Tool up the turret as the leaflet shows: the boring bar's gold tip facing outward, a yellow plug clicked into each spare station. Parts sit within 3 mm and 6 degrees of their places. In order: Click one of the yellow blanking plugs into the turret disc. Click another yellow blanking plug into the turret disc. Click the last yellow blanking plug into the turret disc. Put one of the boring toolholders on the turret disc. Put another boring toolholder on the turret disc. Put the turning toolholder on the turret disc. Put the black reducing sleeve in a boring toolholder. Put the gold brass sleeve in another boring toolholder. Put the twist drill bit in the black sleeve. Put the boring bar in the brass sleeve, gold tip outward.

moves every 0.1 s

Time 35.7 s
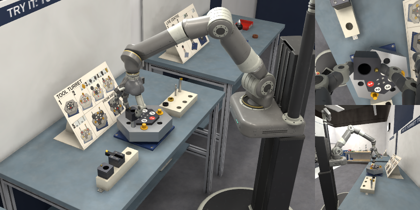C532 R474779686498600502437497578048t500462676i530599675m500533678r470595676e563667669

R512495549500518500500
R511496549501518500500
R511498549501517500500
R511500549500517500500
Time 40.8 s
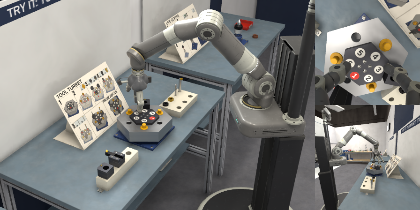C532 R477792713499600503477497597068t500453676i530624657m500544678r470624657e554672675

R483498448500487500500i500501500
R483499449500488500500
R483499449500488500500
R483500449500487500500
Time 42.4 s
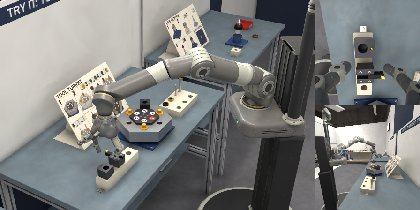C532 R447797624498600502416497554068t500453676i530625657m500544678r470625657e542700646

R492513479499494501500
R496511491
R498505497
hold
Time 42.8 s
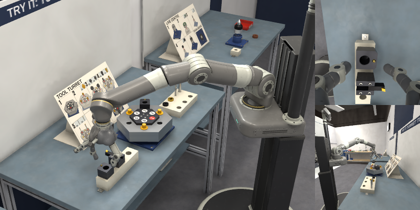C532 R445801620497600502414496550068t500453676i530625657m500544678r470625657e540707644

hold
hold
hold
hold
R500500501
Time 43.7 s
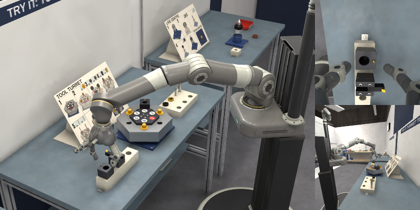C532 R445802620497600502414496551068t500453676i530625657m500544678r470625657e539707644

R500514500
R500517500
R500517500
R500514500t500504500m500496500
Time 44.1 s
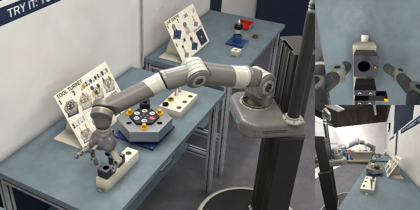C532 R445810620497600502414497551068t500454676i530625657m500544678r470625657e538710644

R500509500t500505500m500495500
R500505500t500505500m500495500
R500502500t500505500m500495500
Rt500505500m500495500
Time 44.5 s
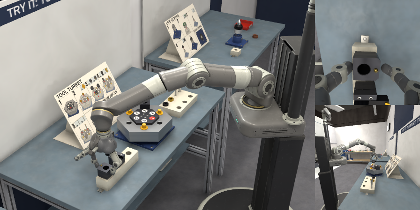C532 R445812620497600502414497551057t500459676i530625657m500539678r470625657e538711644

Rt500505500m500495500
Rt500499500m500495500
Rt500499500m500494500
Rt500501500m500499500
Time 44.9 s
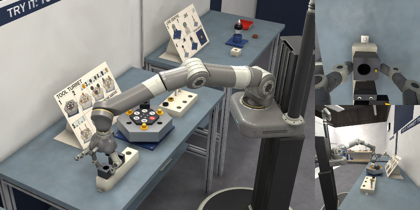C532 R445812620497600502414496551052t500459676i530625657m500534679r470625657e538711643

Rt500510498i500498502m500489497r500497503
Rt500518496i500494505m500478493r500493506
R500499500t500523494i500493506m500470489r500493506
R500495500i500492506r500492506
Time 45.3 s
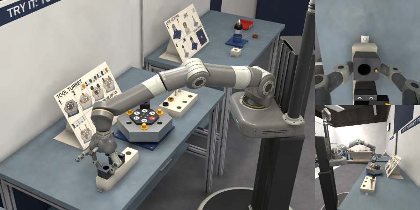C532 R445812620497600502414497551048t500462676i530619662m500533678r470619662e538711643

R500488501t500522494i500492506m500469489r500492506
R500477501i500492506r500492506
R500466500i500492505r500492505
R500455501500499500500i500492505r500492505
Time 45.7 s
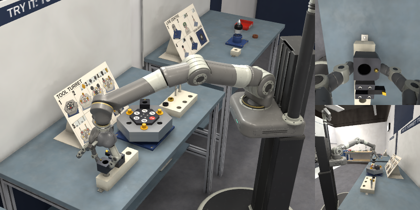C532 R445802620497600502414496550048t500462676i530609669m500533678r470609669e539708644

R501451504500498500500i500492505r500492505
R505453516500495500500i500492505r500492505
R508460530500490499500i500492504r500492504
R510471541500486499500
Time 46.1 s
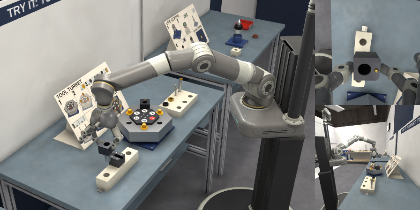C532 R447784629496600501408496540048t500462676i530600674m500533678r470599674e543696649

R511482547500484500500
R512490550500483500500i500496502r500496501
R513494550500483499500
R513496550501483499500e508481522
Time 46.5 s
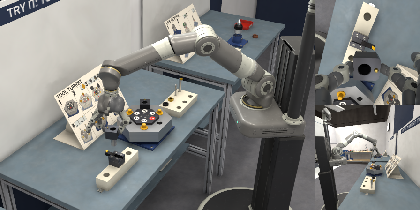C532 R453781651496600500401496515048t500462676i530596676m500533678r470594676e548683660

R512497550501482500500e508483522
R512497550500482500500e507484525
R513498551500483500500
R512499551500483500500
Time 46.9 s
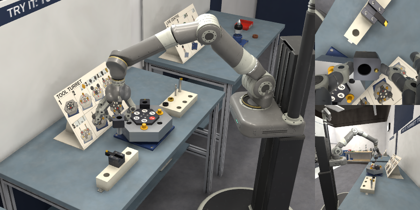C532 R457782671496600499401496490048t500462676i530595676m500533678r470594676e552675671

R513499550500483499500
R512501550501483499500
R512502549500483500500
R511504544500485500500
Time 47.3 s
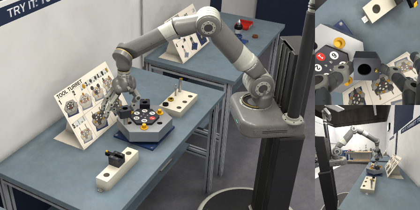C532 R463784695497600498408496461048t500462676i530595676m500533678r470594676e554672683

R509506537500488500500
R506507524500492500500
R504507513501496500500
R502502504
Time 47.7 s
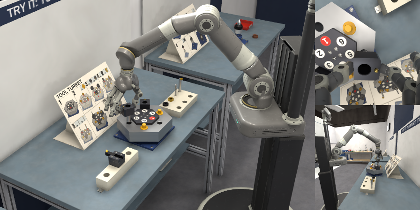C532 R466788705497600498413496451048t500462676i530595676m500533678r470594676e553672689

R501498501
R500497500500500500500
hold
hold
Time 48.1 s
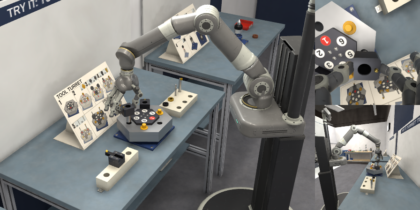C532 R465788705497600498413496451048t500462676i530595676m500533678r470594676e553672689

R502499500
R502502500501500500500
R501504500
R501506500
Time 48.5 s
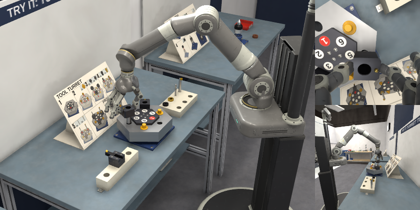C532 R466791705497600499413497451048t500462676i530595676m500533678r470594676e553673689

R501509500
R501512500
R500513500
R500513500
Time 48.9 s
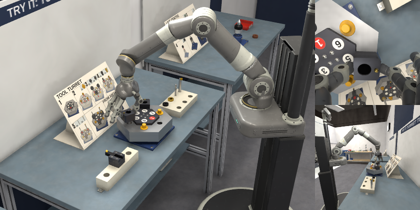C532 R466798705497600499413497451048t500462676i530595676m500533678r470594676e550675689

R501511500
R501509500
R501507500
R501505500
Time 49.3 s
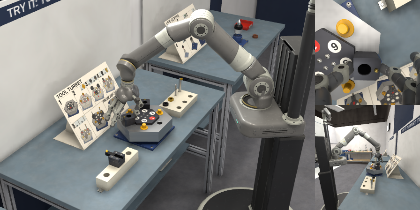C532 R466803705497600499413497451048t500462676i530595676m500533678r470594676e548677689

R500501500
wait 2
R500501500t500511498m500484496
R500500500t500499500m500499500
Rt500498500m500501500
R500500500t500497500m500502500
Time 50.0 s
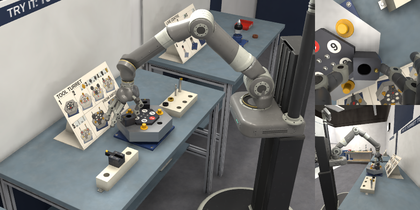C532 R466803705497600499413497451050t500461676i530595676m500534678r470594676e548677689

Rt500497500m500503500
Rt500493500i500509496m500509500r500509496
Rt500492500i500517491m500509500r500519490
R500499500t500496500i500522486r500518490
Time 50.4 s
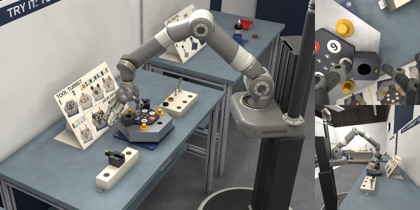C532 R466803705497600499413497451066t500454676i530606671m500543678r470606670e548677689

R500494500i500518487r500516490
R500487499t500501500i500512491m500501500r500513490
R499481492500498500500i500509493m500499500r500511492
R498478482500496500500m500499500r500507494
